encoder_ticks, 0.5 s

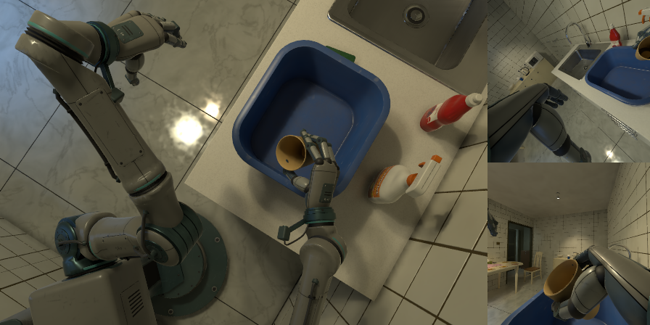R joints 97 10 95 68 -26 -27 -6, 573 255 262, -20 81 -55, 64 53 55, 63, tips 15 7 123, 21 89 123, 4 82 123, -12 82 120, -28 81 107. L joints 125 -14 -121 95 -146 134 68, 353 479 380, 0 0 -100, -90 -43 0, 93, tips 15 10 122, 21 -103 119, 4 -105 123, -13 -106 119, -28 -102 98. Torso joints 771. Camera 437 173 1033, 3 11 -99, 96 -28 -1
3150,2162,3127,2823,1748,1744,1976,63,15,7,123,21,89,123,4,82,123,-12,82,120,-28,81,107,3472,1890,675,3131,390,3573,2817,93,15,10,122,21,-103,119,4,-105,123,-13,-106,119,-28,-102,98,771

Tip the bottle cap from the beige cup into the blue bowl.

3115,2058,3176,2644,1741,1698,1865,48,15,22,121,21,82,124,4,76,122,-12,81,120,-28,81,107,3473,1890,675,3130,389,3573,2817,93,15,10,122,21,-103,119,4,-105,123,-13,-106,119,-28,-102,98,771
